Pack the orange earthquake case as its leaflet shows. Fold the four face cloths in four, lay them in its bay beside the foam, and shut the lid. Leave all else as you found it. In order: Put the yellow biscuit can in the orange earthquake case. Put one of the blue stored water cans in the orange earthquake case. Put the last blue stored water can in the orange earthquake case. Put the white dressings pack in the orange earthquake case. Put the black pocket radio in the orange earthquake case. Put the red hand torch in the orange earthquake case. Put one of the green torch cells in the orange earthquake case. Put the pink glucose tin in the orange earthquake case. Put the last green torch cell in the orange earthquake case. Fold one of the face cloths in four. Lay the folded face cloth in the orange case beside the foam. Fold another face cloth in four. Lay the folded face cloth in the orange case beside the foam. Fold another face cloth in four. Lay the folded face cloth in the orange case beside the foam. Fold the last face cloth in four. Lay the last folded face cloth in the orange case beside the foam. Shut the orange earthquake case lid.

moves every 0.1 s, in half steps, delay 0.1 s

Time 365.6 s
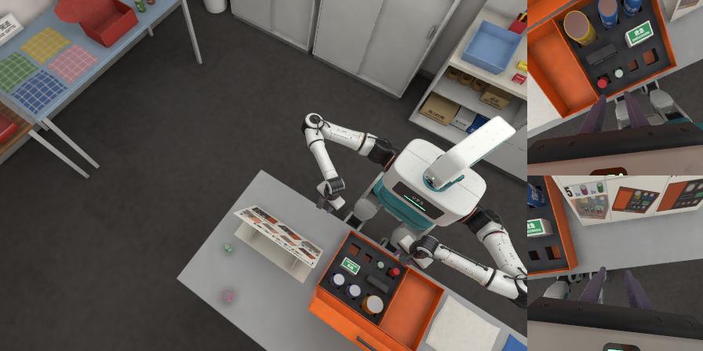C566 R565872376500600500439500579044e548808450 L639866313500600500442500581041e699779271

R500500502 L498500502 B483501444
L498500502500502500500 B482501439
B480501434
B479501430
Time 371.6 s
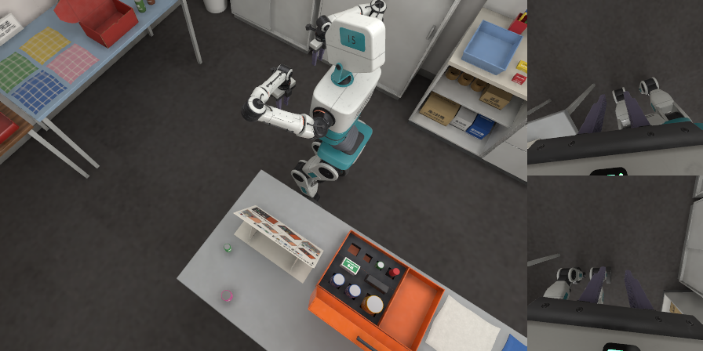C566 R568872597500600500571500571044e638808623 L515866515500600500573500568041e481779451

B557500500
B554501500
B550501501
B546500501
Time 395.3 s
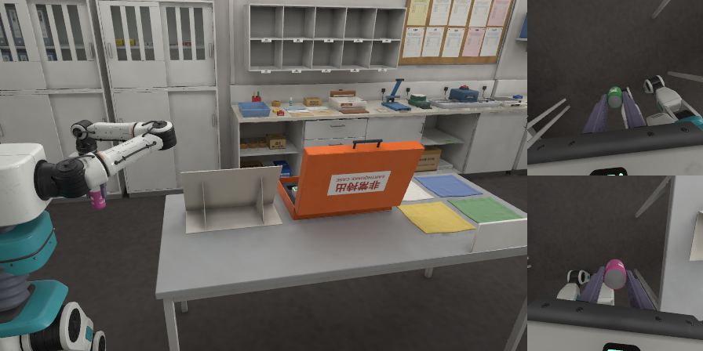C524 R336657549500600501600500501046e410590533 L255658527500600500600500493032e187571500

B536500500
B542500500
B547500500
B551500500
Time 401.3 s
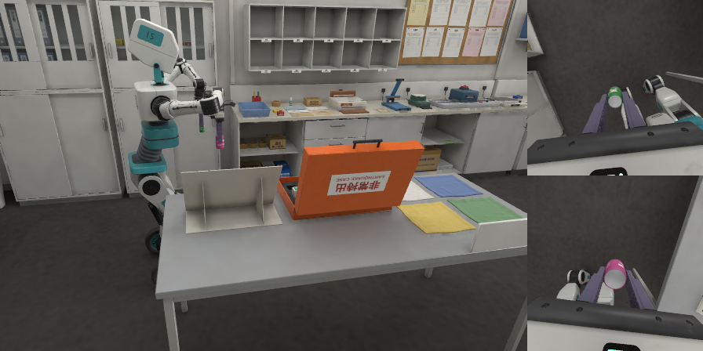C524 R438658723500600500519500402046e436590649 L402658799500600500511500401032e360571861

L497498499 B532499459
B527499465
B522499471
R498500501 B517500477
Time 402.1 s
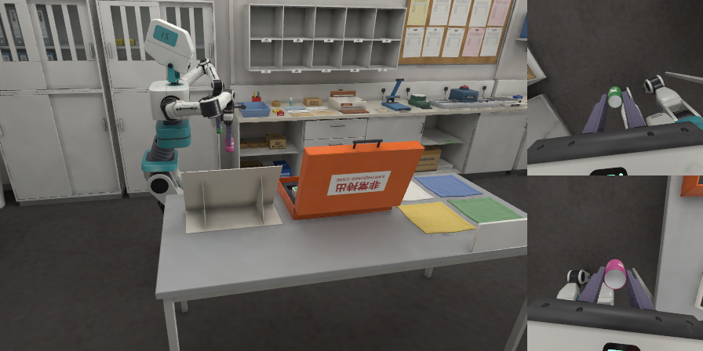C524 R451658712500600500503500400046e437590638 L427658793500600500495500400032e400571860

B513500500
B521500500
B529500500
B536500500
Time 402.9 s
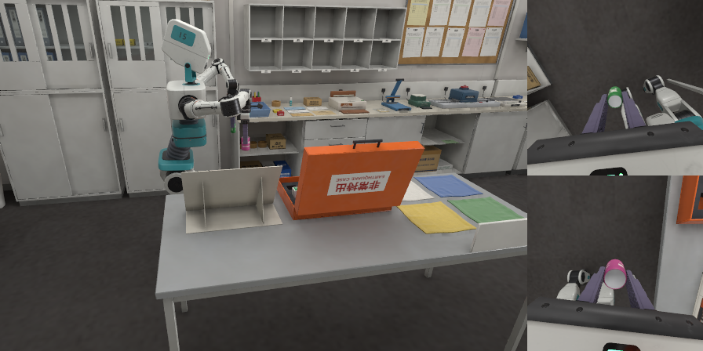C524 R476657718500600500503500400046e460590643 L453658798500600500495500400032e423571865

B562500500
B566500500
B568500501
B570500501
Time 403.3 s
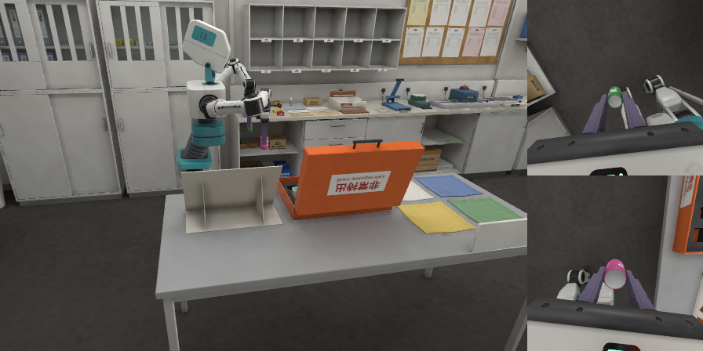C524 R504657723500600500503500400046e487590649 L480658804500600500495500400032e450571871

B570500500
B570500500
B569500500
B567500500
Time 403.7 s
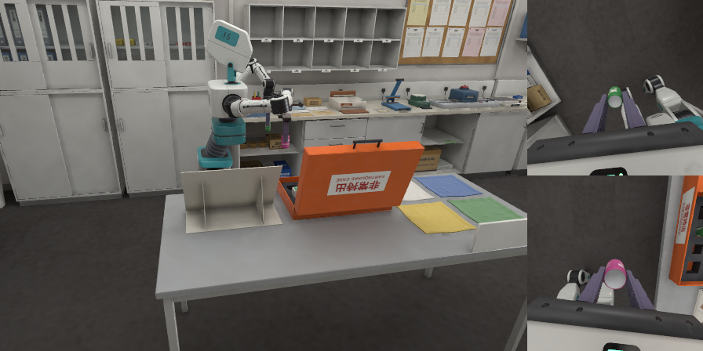C524 R534658730500600500503500400046e517590655 L511658810500600500495500400032e480571877

B564500500
B561500500
B557500500
B551500500
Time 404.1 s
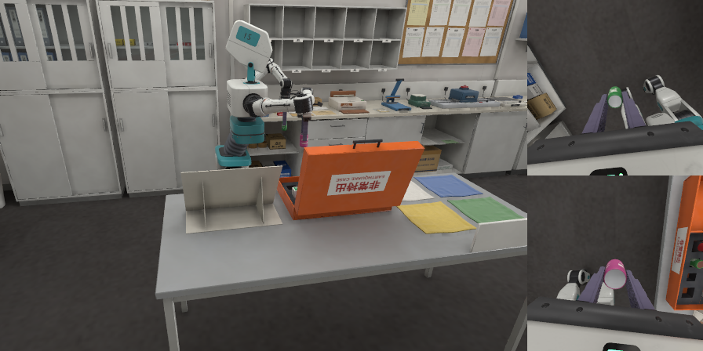C524 R562658735500600500503500400046e545590661 L538658816500600500495500400032e508571883

B545500501
B539500501
B533500500
B526500500
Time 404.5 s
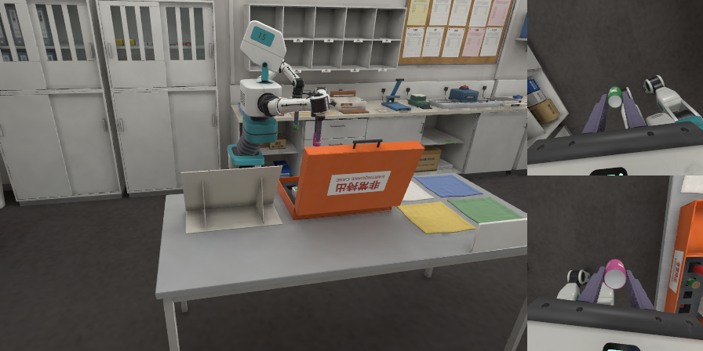C524 R580658740500600500504500400046e565590665 L557658820500600500495500400032e528571887

B518500500
B510500500
B503500499
B501500495
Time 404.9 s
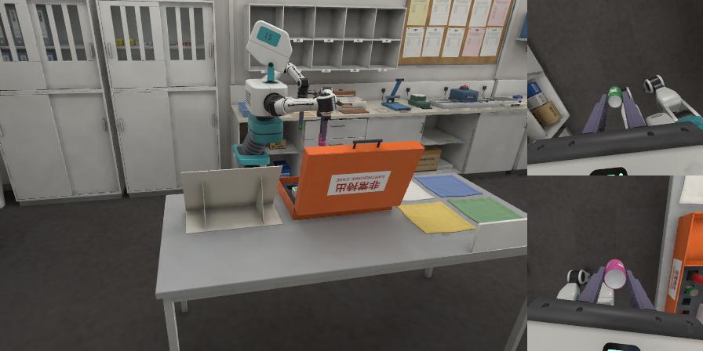C524 R587658741500600500504500400046e574590667 L564658821500600500495500400032e536571889

B503500488
B506500481
B509500475
B511500469
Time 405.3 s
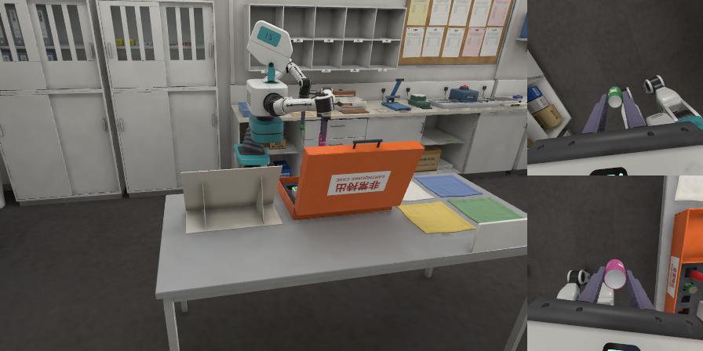C524 R587658737500600500499500400046e571590664 L567658819500600500491500400032e541571887

R499500498 B512500462
B514500456
B516499450
L502498499 B517499445
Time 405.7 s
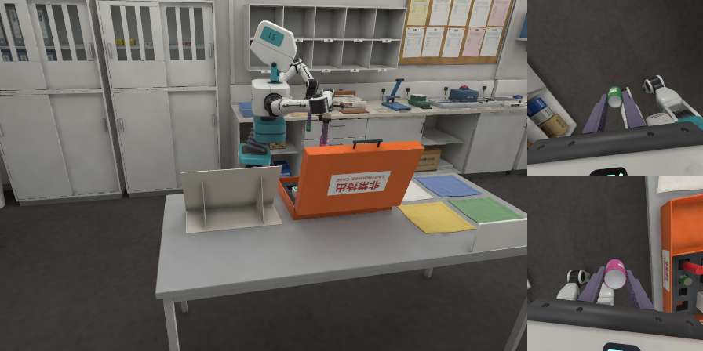C524 R587658727500600500487500401046e564590657 L577658810500600500479500402032e559571882

B518499440
B520499436
B522499431
R501500497 B523498427
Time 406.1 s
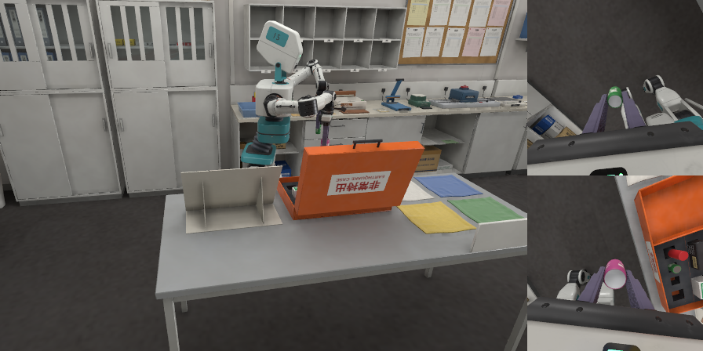C524 R585658710500600500469500405046e549590647 L591657794500600500461500408032e585571869

B524498424
L499500498 B524498422
B525498420
B525498418
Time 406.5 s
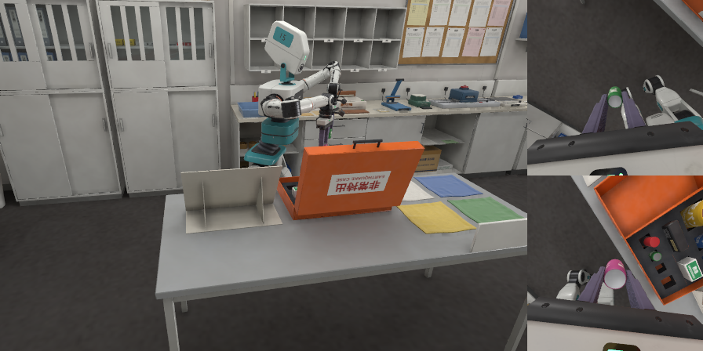C524 R578658691500600500447500415046e529590638 L604658771500600500440500420032e615571845

B526498417
B526498417
B526498417
B526498417
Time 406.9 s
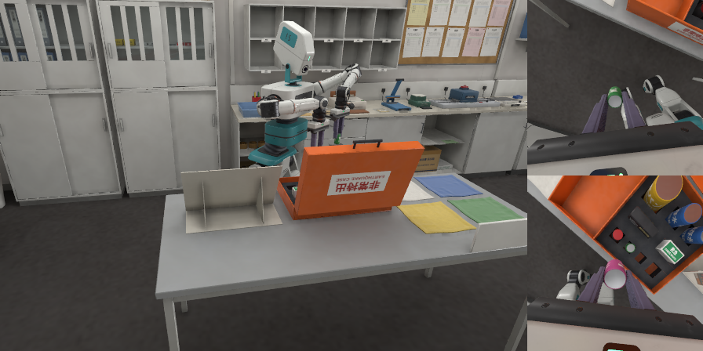C524 R566658672500600500428500431046e505590634 L611658743500600500422500437032e641571813

B526498418
B525498420
B524498422
B523499425
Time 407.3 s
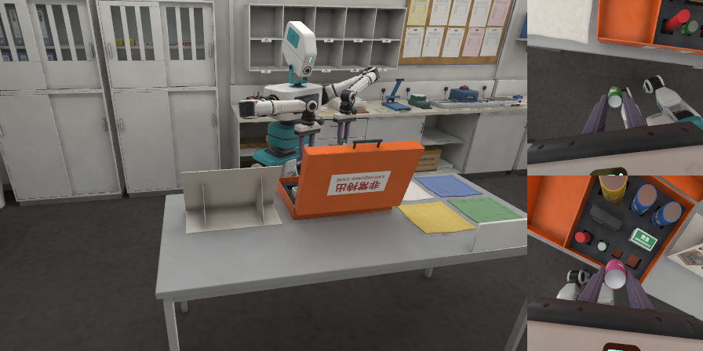C524 R550658658500600500413500451046e481590635 L611658716500600500409500459032e657571775

B522499428
B521499432
B520499437
B518499441
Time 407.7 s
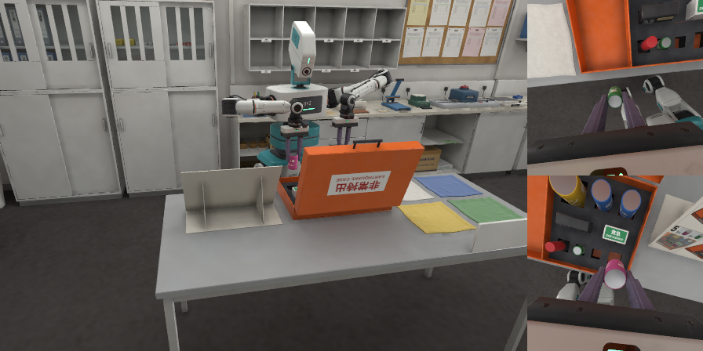C524 R533658649500600500404500471046e460590642 L605658692500600500402500479032e663571740

B517499446
R501498502 B515499452
B513499458
L501498502 B511500463
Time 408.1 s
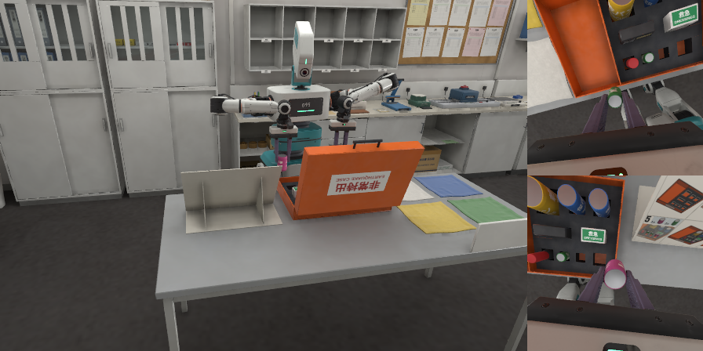C524 R520658645500600500401500487046e446590650 L598658676500600500400500495032e663571712

R500500500 B510500469
B508500476
B505500483
R503498501 L501500502 B503500490
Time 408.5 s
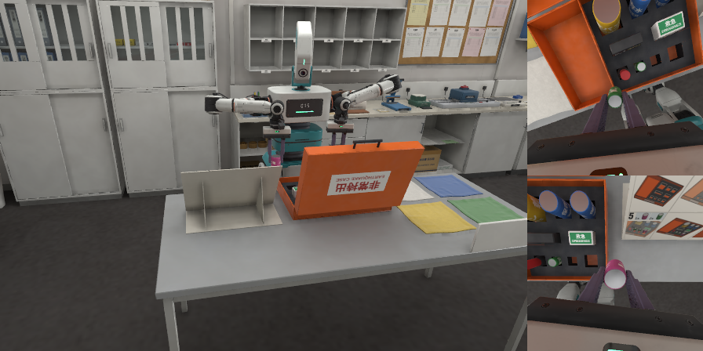C524 R513658643500600500400500495046e439590656 L593658668500600500400500504032e660571697

hold
hold
hold
R498500501
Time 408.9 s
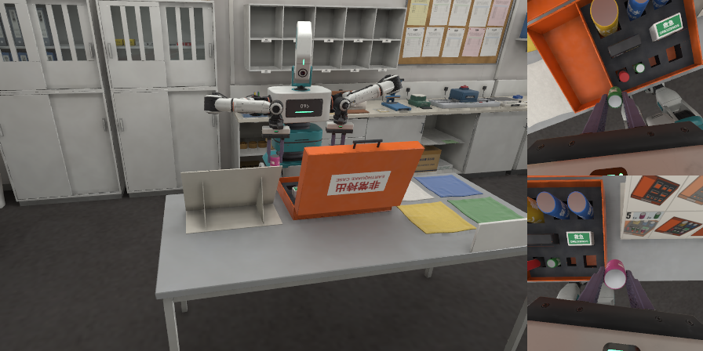C524 R512658643500600500400500496046e438590657 L593658667500600500400500505032e660571694

hold
hold
R503500501
R515508505500502500500
R530516509500504500500
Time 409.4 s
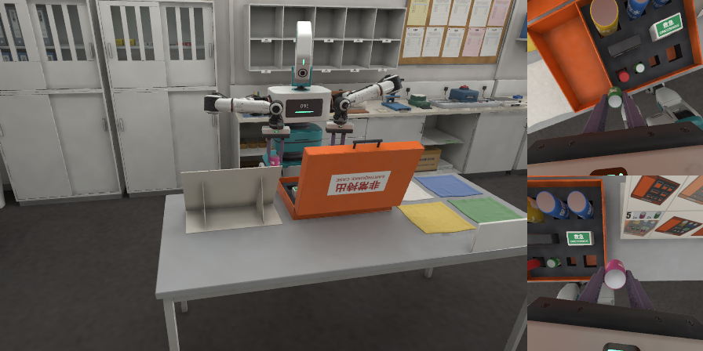C524 R513658644500600500400500497046e438590657 L593658667500600500400500505032e660571694

R546526515500506500500
R555532519500508500500
R561534520500508500500
R560536518501508497500
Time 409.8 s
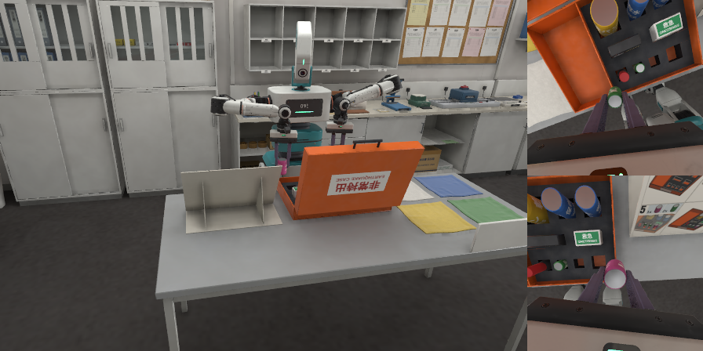C524 R523664647499600500400499502046e447590650 L593658667500600500400500505032e660571694

R555540519501508497500e553508472
R546546515
R530550509500502500500
R517552503
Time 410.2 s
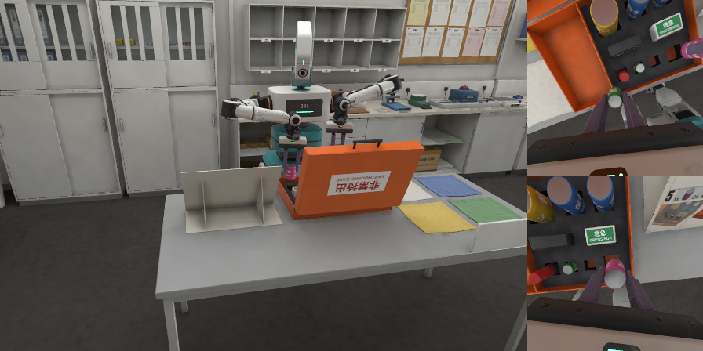C524 R534674650499600500400499506046e460593643 L593658667500600500400500505032e660571694

R506546501
R501534502
R500516500
R500504500
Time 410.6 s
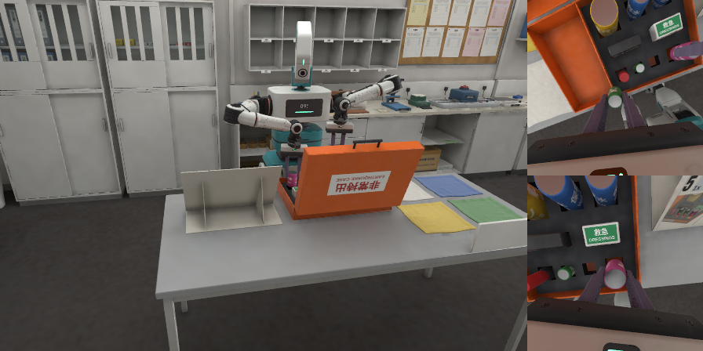C524 R536683651500600500400500507046e463598641 L593658667500600500400500505032e660571694

hold
hold
R500504500
R500510500
R500514500
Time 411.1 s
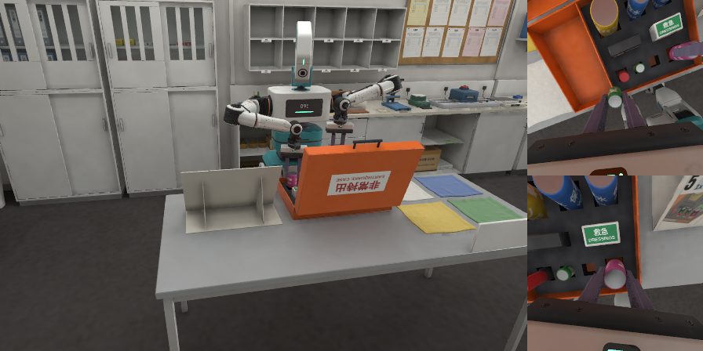C524 R536684651500600500400500507046e463599641 L593658667500600500400500505032e660571694

R500516500
R500516500
R500510500
R499504498
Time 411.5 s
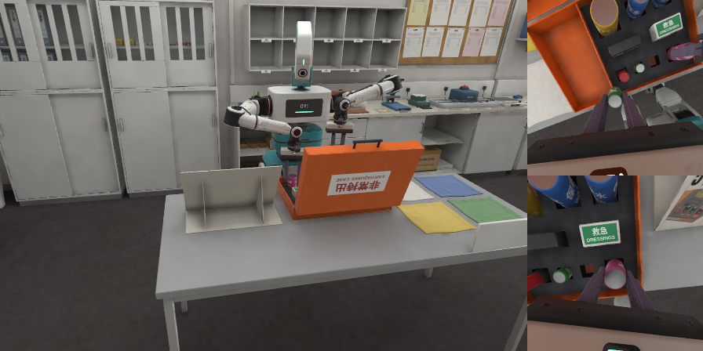C524 R536687650500600500400500506046e464601641 L593658667500600500400500505032e660571694

hold
R500500500
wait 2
R500506500
R500514500
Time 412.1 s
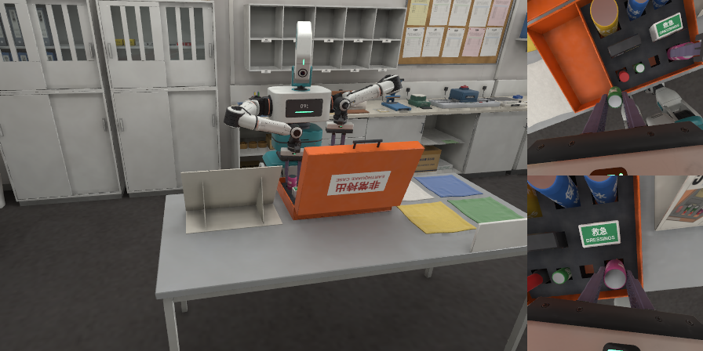C524 R535687650500600500400500507046e464601641 L593658667500600500400500505032e660571694

R500522500
R500524500
R500520500
R500514500
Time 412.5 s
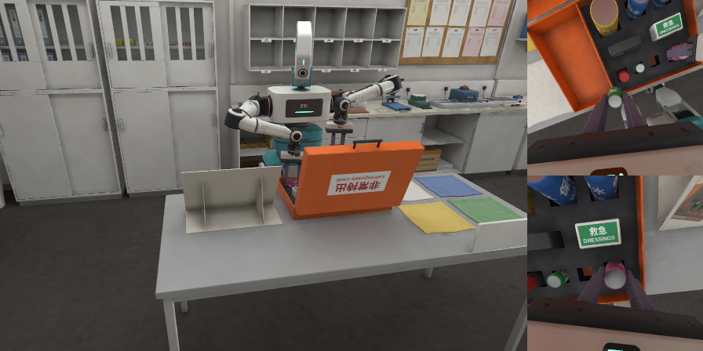C524 R535692650500600500400500507046e464604640 L593658667500600500400500505032e660571694

R500508500
hold
hold
R500502500500500500514
R500502500500500500511
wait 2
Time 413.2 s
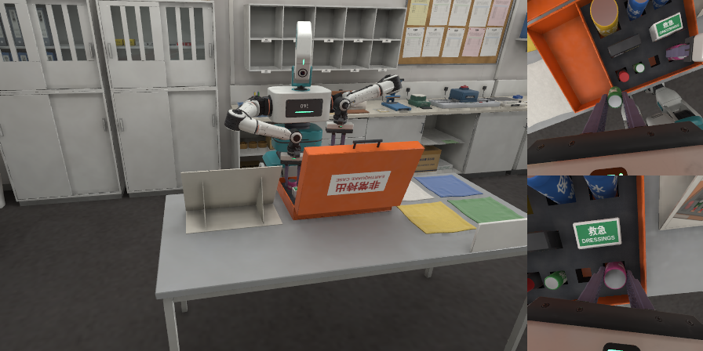C524 R535694650500600500400500506046e464605640 L593658667500600500400500505032e660571694

hold
hold
hold
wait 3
R500482500
